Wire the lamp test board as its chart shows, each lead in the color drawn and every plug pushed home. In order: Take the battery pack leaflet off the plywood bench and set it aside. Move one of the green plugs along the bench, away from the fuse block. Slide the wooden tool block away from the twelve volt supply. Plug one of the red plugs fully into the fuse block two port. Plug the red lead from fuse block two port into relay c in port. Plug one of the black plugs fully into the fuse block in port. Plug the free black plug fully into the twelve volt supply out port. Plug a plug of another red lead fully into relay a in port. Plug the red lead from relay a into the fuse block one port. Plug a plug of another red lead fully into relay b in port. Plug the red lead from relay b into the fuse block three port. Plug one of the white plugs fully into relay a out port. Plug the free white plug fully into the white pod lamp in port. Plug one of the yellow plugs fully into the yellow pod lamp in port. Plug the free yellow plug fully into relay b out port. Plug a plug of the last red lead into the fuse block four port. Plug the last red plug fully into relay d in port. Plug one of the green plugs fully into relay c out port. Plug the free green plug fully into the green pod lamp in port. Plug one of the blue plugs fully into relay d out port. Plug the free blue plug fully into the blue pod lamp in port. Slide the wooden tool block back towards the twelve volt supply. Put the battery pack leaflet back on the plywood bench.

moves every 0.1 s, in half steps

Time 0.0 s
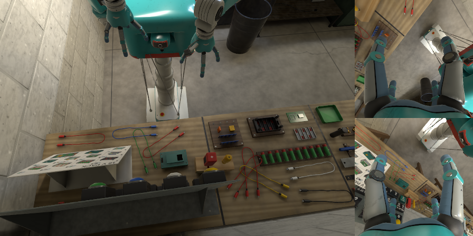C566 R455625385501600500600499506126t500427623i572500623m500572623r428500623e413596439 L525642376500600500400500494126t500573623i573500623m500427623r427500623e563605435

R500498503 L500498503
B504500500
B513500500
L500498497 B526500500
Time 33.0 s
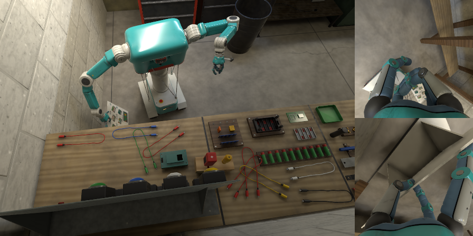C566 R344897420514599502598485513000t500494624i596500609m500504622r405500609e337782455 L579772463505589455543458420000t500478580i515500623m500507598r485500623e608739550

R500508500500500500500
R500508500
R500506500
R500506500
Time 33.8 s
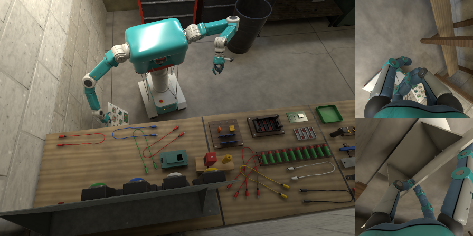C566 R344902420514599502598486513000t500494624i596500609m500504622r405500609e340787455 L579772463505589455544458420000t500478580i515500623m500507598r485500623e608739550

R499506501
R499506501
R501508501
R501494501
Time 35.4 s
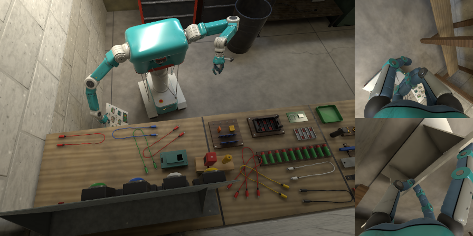C566 R339905419514599502598486513000t500494623i596500609m500505622r405500610e342791456 L579772463505589455544458420000t500478580i515500623m500507598r485500623e608738550

R494502500
hold
hold
R500496500500500500500
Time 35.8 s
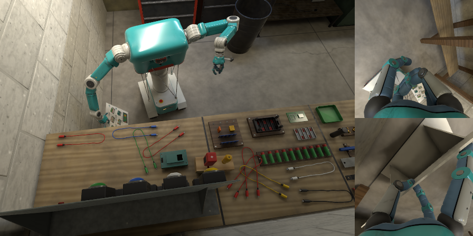C566 R338905419514599502598485513000t500494623i596500609m500505622r405500610e342791456 L579772463505589455544458420000t500478580i515500623m500507598r485500623e608738550

hold
hold
hold
R500500500t500529474i496500503m500480486r504500503
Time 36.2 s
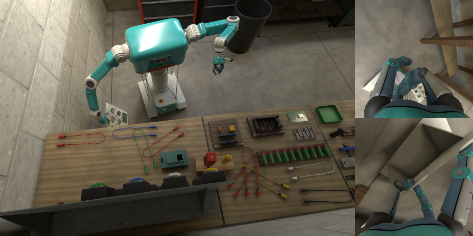C566 R338905419514599502598485513000t500494623i596500609m500504622r405500610e342791456 L579772463505589455544458420000t500478580i515500623m500508597r485500623e608739550

Rt500514491i498500502m500491495r502500502
Rt500499500i500500501m500501500r499500500
Rt500498500m500502500
Rt500498499i501500499m500504500
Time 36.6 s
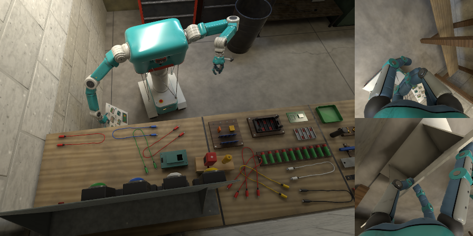C566 R338905419514599502598485513001t500491624i596500609m500505622r405500609e342791456 L579772463505589455544458420000t500478580i515500623m500507598r485500623e608738550

Rt500498499m500505500
Rt500491499i501500499m500511501
Rt500481498i502500498m500518501r501500501
Rt500483499m500519501
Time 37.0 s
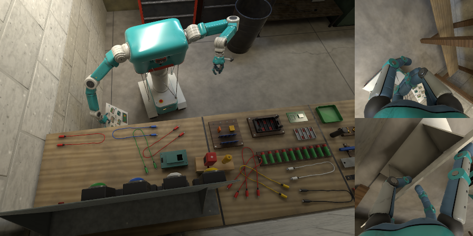C566 R339905419514599502598485513020t500482623i596500609m500515623r405500610e342791456 L579772463505589455544458420000t500478580i515500623m500508598r485500623e608739550

Rt500489500r499500499
Ri503500497r498500498
Rt500499500
hold
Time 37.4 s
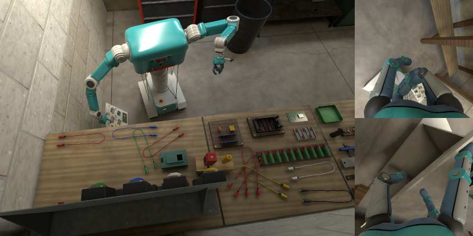C566 R338905419514599502598486513044t500471623i596500608m500528623r405500609e342791456 L579772463505589455544458420000t500478580i515500623m500507598r485500623e608739550

Ri501500498r498500498
hold
Rr498500497
Ri502500497r500500499
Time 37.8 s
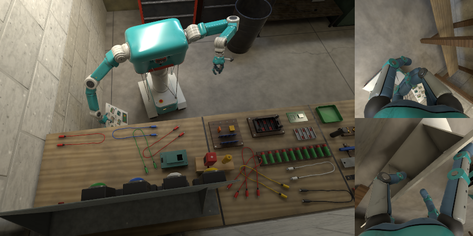C566 R338905419514599502598486513044t500471623i595500609m500529623r404500609e342791456 L579772463505589455544458420000t500478580i515500623m500507598r485500623e608739550

R500496500r500500499
R500482500499500501500r501500500
R499466501i503500496r501500499
R500448500r497500497
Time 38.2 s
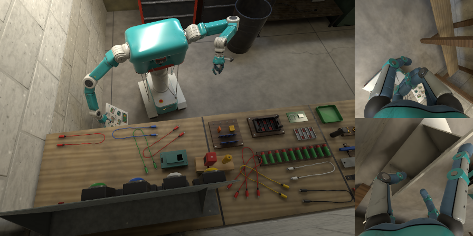C566 R338901419514599501598486513044t500471623i595500610m500529623r408500613e339787456 L579772463505589455544458420000t500478580i515500623m500508597r485500623e608739550

R504436501i503500497r495500495
R523428503501500501500r495500495
R547424504
R569432506
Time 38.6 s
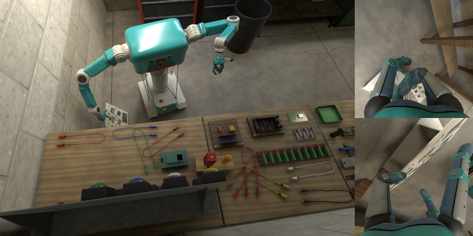C566 R343887419513599502598487513044t500471623i595500610m500529623r408500612e333771454 L579772463505589455544458420000t500478580i515500623m500507598r485500623e608738550

R585442507
R595450506
R592452506
R584456506
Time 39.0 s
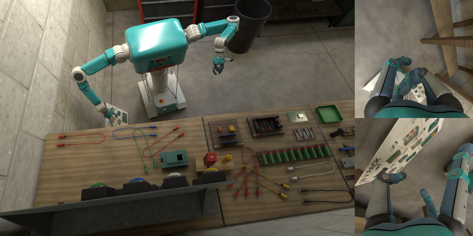C566 R362876421513599502598487513044t500471623i595500610m500529623r408500612e332761450 L579772463505589455544458420000t500478580i515500623m500508598r485500623e608738550

R574460505
R554470502499500499500
R537478502
R518488501
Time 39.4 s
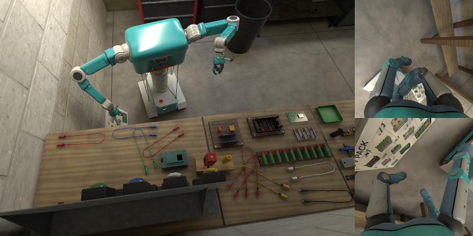C566 R374870421513599501598487513044t500471623i595500610m500529623r408500612e333759449 L579772463505589455543458420000t500478580i515500623m500507598r485500623e608738550

hold
R501498501
hold
hold
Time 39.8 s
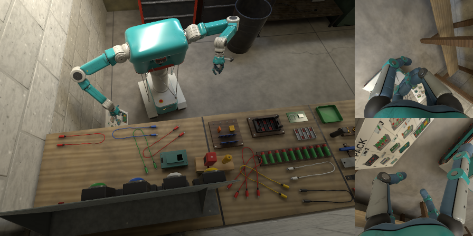C566 R375869422513599501598487513044t500471623i595500610m500529623r408500612e333759449 L579772463505589455544458420000t500478580i515500623m500507598r485500623e608738550

R500494500 L500494500
R500486500e497496509 L499486501e497474506
R499478499e496492516 L500476503e496448510
R500470500e495486517 L499468504e493432513
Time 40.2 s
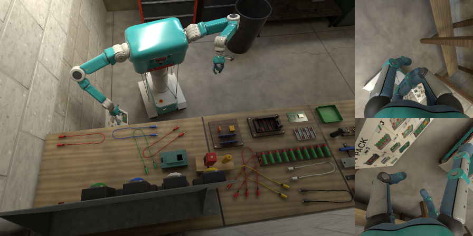C566 R375867421513599501598487513044t500471623i595500610m500529623r408500612e332757450 L579769463505589455544458420000t500478580i515500623m500508597r485500623e608733551

R500462500e495478517 L499462501499500499500e493430510
R500456500e495470517 L500456500e494432506
R499446499499500499500e495462517 L500444500e493424507
R500456500e497470514 L499454501e494436506
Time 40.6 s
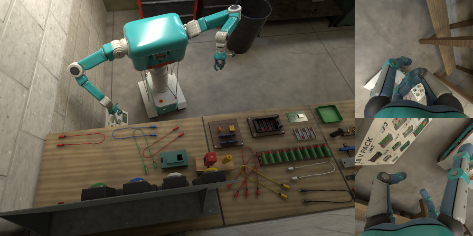C566 R375859421514599501598486513044t500471623i595500610m500529623r408500612e331751454 L579761463505589455543457421000t500478580i515500623m500507598r485500623e606717553

R500460500e497472511 L499460501e496446504
R500462500e499474510 L500462500e496450504
R501466501e499476510 L500466503e497454503
R501464501e499474510 L500464500e497454503
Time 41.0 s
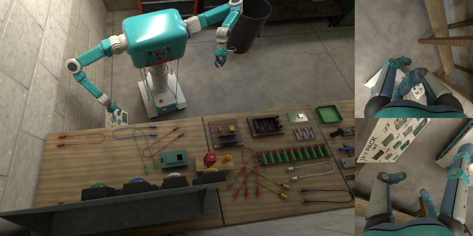C566 R375850421514599501598486513044t500471623i595500610m500529623r408500612e331745456 L579752463505589455543457421000t500478580i515500623m500508598r485500623e606707553

R500464500e499474510 L500464500e497454503
R499464501e500474508 L499466501e497456503
R499462501e500472508 L500462500e497458503
R500464500e500474508 L501464501e499458501
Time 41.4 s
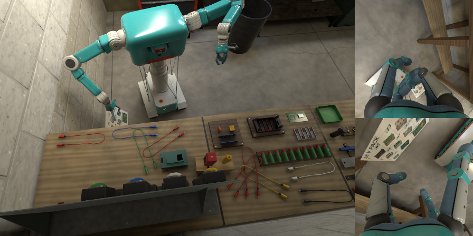C566 R375842421514599501598486513044t500471623i595500610m500529623r408500612e330739458 L579744463505589455543457421000t500478580i515500623m500507598r485500623e605697553

R500460500e500472508 L500460503e499454501
R500458500e500468508 L499458501e499450501
R499456501e500466508 L500456500e497448500
R500454503e499464510 L500454500e497450500
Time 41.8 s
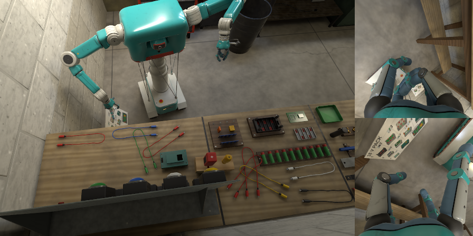C566 R375833421514599501598486513044t500471623i595500610m500529623r408500612e330732460 L579736463505589455543457421000t500478580i515500623m500507598r485500623e605686554

R500456503e500466508 L499456501e499452501
R500456500e500466508 L499454501e499452501
R499454499e500464508 L500454500e499452501
R499456501e500466506 L500458500e500454500
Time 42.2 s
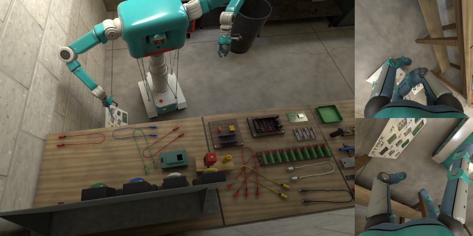C566 R375824421514599501598486513044t500471623i595500610m500529623r408500612e330724461 L579726463505589455543457421000t500478580i515500623m500508597r485500623e604676554

R500458503e500468506 L500458500e500456500
R501460501e500470506 L500460500e500458500
R500460500e500470506 L500460500e500460500
R500462500e500470506 L500462500e500460500
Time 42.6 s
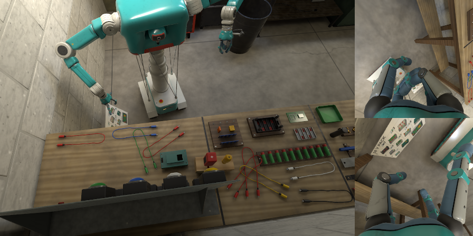C566 R375816421514599501598486513044t500471623i595500610m500529623r408500612e330717463 L579718463506589455543457421000t500478580i515500623m500507598r485500623e604667554

R499460501e500470506 L499460501e500460500
R499460501e500468506 L499460501501500501500e500462500
R499462501e501472504 L500462503e500464500
R501464501501500501500e501474504 L501464501e501466501
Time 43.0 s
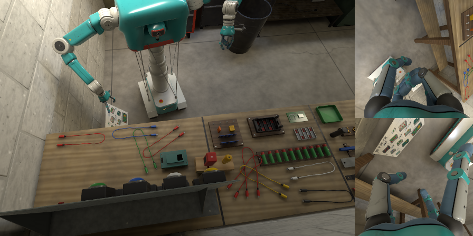C566 R375809421514599501598486513044t500471623i595500610m500529623r408500612e330710464 L579711463505589455544458421000t500478580i515500623m500508598r485500623e604659553

R501464501e503474506 L500464500e500466500
R500464500e501472507 L500464500e501466499
R499466501e501472507 L500466500e501464499
R499470501e504476507 L499472501e501464499
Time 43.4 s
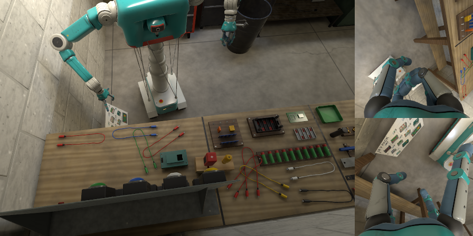C566 R375800421513599501598487513044t500471623i595500610m500529623r408500612e330704465 L579703463505589456544458420000t500478580i515500623m500507598r485500623e604651553

R501480501e503486508 L499478501e501474499
R500488500e501496507 L499488501
hold
L500496500
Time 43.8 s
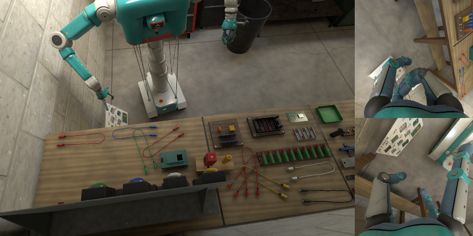C566 R375798422513599502598486513044t500471623i595500610m500529623r408500612e330703466 L579701463505589455544458420000t500478580i515500623m500507598r485500623e604647553

hold
hold
R509474503499494501500
R518450504496488504500
R527424504494480509500
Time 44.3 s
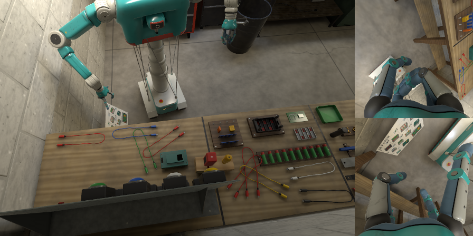C566 R376795422513599501598487516044t500471623i595500610m500529623r408500612e329700466 L579701463505589455544458421000t500478580i515500623m500508597r485500623e604647553

R534408505493474510500
R538400504493472510500
R540398505493472510500
R538398507493472510500
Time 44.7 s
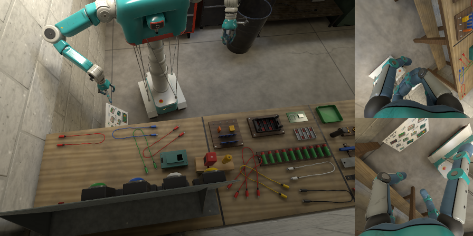C566 R383776423505600498594496535044t500471623i595500610m500529623r408500612e328689462 L579701463505589455544458421000t500478580i515500623m500507598r485500623e604647553

R538400507493472510500
R538398504492472509500
R538402501492470509500
R538406498489468509500
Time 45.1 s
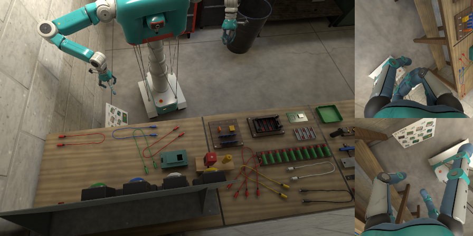C566 R392754424499600492584505554044t500471623i595500610m500529623r408500612e330681458 L579701463505589455544458421000t500478580i515500623m500508598r485500623e604647553

R535412493487468507500
R531424488486468506500
R528436486487466504500
R525444480486466503500
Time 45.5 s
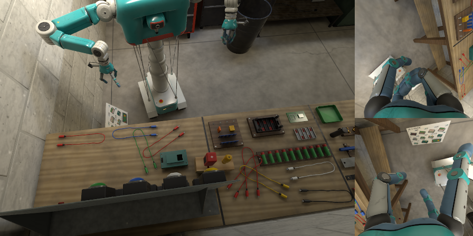C566 R400736421497598480566517573044t500471623i595500610m500529623r408500612e332677453 L579701463505589455544458421000t500478580i515500623m500507598r485500623e604647553

R522450474484468502500
R521454473483468500500
R521456476484466499500
R521456476484466499500e499474501
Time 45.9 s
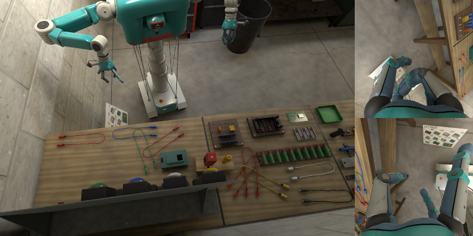C566 R404726415503595469546526585044t500471623i595500610m500529623r408500612e333674451 L579701463505589455544458421000t500478580i515500623m500508598r485500623e604647553

R519456474483468500500
R519456474483468500500
R519458474484468499500
R519458474484468499500
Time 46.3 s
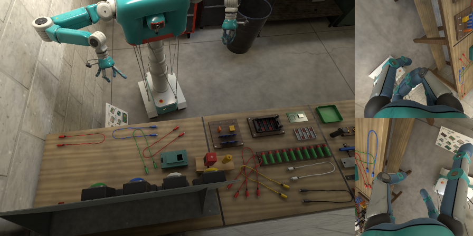C566 R408718410510591460527536589044t500471623i595500610m500529623r408500612e333670452 L579701463505589455544458421000t500478580i515500623m500508597r485500623e604648553

R519456474483468500500
R521456473483468500500
R521456473483466500500
R519456474483466500500
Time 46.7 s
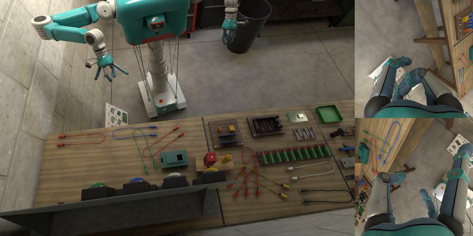C566 R414708403522585452502548588044t500471623i595500610m500529623r408500612e333668452 L579701463505589455544458421000t500478580i515500623m500507598r485500623e604648553

R518458476486468500500
R517462477486472500500
R517466480487476499500
R511474486492482500500
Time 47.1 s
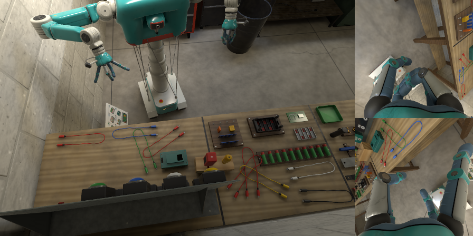C566 R418700398533580450484557581044t500471623i595500610m500529623r408500612e334667452 L579701463505589455544458421000t500478580i515500623m500508597r485500623e604648553

R507482490494488500500
R503490497497494500500
R500496500
hold
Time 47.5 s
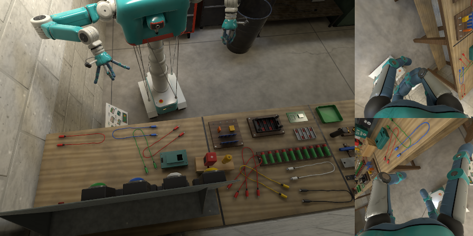C566 R419697397536579450480559578044t500471623i595500610m500529623r408500612e334667451 L579701463505589455544458421000t500478580i515500623m500507598r485500623e604648553

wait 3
R500498503
hold
R499498501
hold
R499498501
Rt500508501i501500499m500511500r499500499
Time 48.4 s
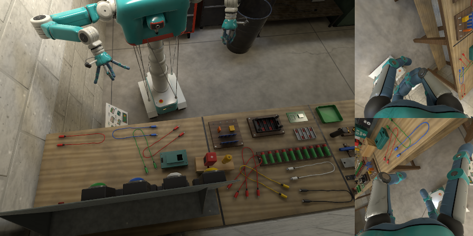C566 R419698397536579450480559578044t500471623i595500610m500529623r408500612e334666451 L579701463505589455544458421000t500478580i515500623m500507598r485500623e604648553

Rt500516501i492500506r508500506
Rt500525493i491500507r506500505
Rt500531481i486500510r516500510
Rt500530475i479500511r521500511
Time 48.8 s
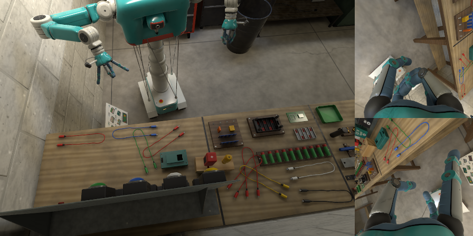C566 R419698397536579450480559578029t500497616i584500618m500539623r416500618e334666452 L579701463505589455544458421000t500478580i515500623m500507598r485500623e604648553

Rt500524477i479500510r521500510
Rt500517481i478500508r522500508
Rt500509488i486500504r518500505
Rt500504492i492500502r515500503
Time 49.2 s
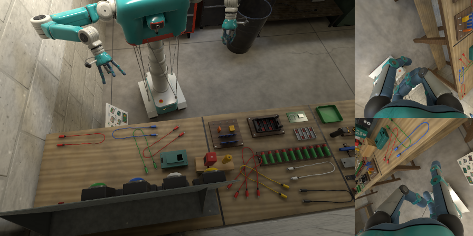C566 R419698397536579450480559578003t500523589i554500631m500539623r444500630e334666452 L579701463505589455544458421000t500478580i515500623m500508597r485500623e604648553

Rt500501495i499500500r512500501
Rr510500501
Rt500500498i504500499r509500500
Rr509500499
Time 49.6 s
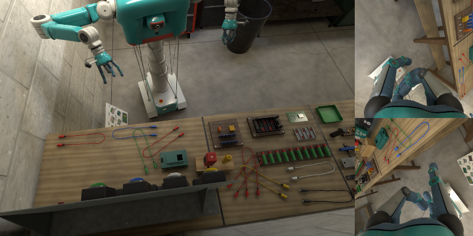C566 R419698397536579450480559578003t500524585i551500631m500540623r456500631e334666452 L579701463505589455544458421000t500478580i515500623m500507598r485500623e604648553

Ri509500498m500491500r491500497
Rm500491503r510500498
Ri490500501m500484498r521500497
Ri486500502m500480494r522500497
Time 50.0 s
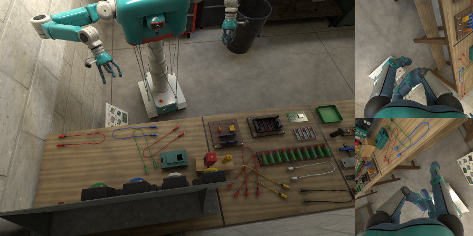C566 R419698397536579450480559578000t500524585i550500631m500528624r469500628e334666452 L579701463505589455544458421000t500478580i515500623m500508597r485500623e604648553

Rm500480493r519500496
Ri497500500m500481491r513500495
Rm500483490
Rm500484488r504500498
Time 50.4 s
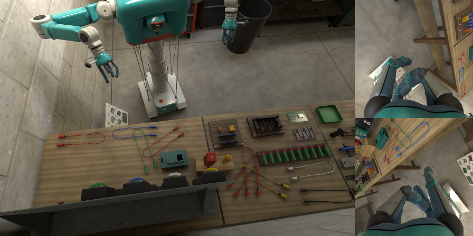C566 R419698397536579450480559578000t500524585i538500633m500505613r484500623e334666452 L579701463505589455544458421000t500478580i515500623m500507598r485500623e604648553

Rm500485487
Ri505500500m500486486
Rm500487486
Rm500488486
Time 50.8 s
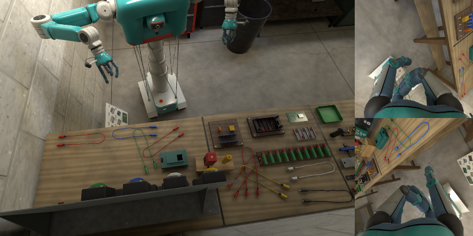C566 R419698397536579450480559578000t500523582i541500633m500497603r485500623e334666452 L579701463505589455544458421000t500478580i515500623m500508598r485500623e604648553

Ri501500500m500489486
hold
Rm500490489 B505500498
B514500495
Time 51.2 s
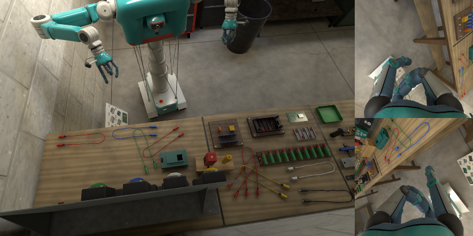C566 R419697396536579449480559578000t500522581i541500633m500495600r485500623e334666451 L579700462505589455544458421000t500478580i515500623m500508597r485500623e605648552

B523500490
B532499484
B541499476
L500498497 B548498471
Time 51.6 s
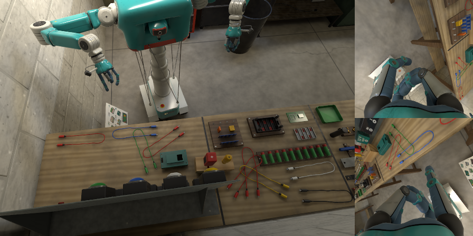C566 R421697382534579449482559578000t500522581i541500633m500495600r485500623e337666440 L582701445504589455542458420000t500478580i515500623m500507598r485500623e609648537

B555497468
R499500499m500490489 B561496468
B566495468
B569495470
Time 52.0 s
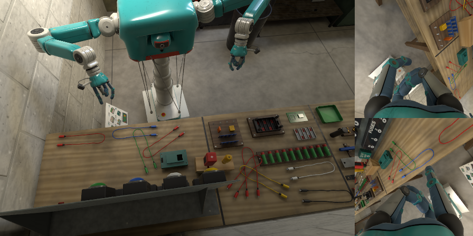C566 R417698364530579446488559580000t500523581i541500633m500495600r485500623e338666427 L583700414501589455535458417000t500478580i515500623m500508598r485500623e618648501

B569494473
L499498501 B569494478
B568494484
R501498499 L500498500 B565494488
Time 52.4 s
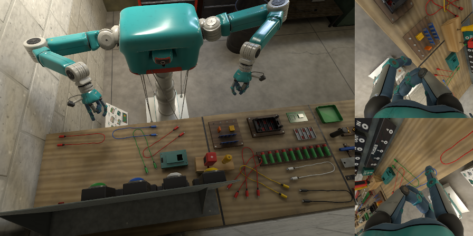C566 R411698341525579444495559581000t500522581i541500633m500494599r485500623e339666412 L581701374496589455527458413000t500478580i515500623m500507598r485500623e624648457

B560494489
R500496503 B555494496
Rm500490489 B548494502
B540493505
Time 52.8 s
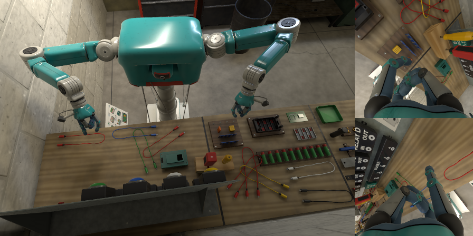C566 R405698320520579442502559581000t500522581i541500633m500494599r485500623e339666398 L577701339492590456520458411000t500478580i515500623m500508598r485500623e627648422

B530493509
B521493515
B512493517
hold
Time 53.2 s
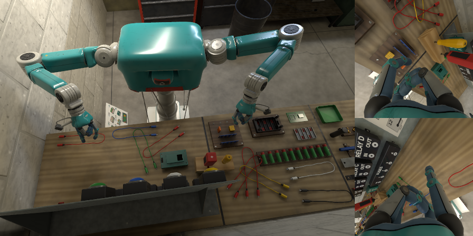C566 R406698312521579442502559581000t500522581i541500633m500494599r485500623e339666390 L578701332493589456520458412000t500478580i515500623m500508597r485500623e627648412

hold
hold
hold
hold
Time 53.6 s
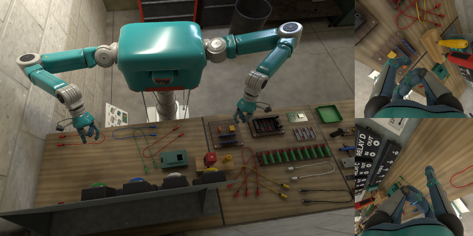C566 R407698312521579442501559581000t500522581i541500633m500494599r485500623e339666387 L579701334493589456521458412000t500478580i515500623m500507598r485500623e627648414

hold
hold
Ri509500499m500490494 B500500500
Ri505500499m500490489
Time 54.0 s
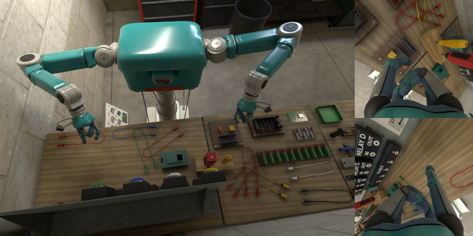C566 R407698312521579442501559581000t500522581i545500632m500494601r485500623e339666387 L579701334493589456521458412000t500478580i515500623m500508597r485500623e627648414

Ri498500500
Ri493500500m500490487
Ri490500500
hold
